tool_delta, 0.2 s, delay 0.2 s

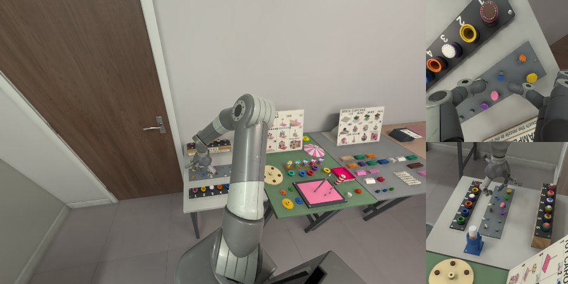R -62 771 583, 0 100 -1, -85 0 52, 39, tips 0 -33 159, 30 120 161, 0 30 160, -30 124 158. Camera 826, 0 66 75, 100 0 0

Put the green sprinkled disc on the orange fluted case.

R470550513499499500501t500500500i500504496m500500500r500501499
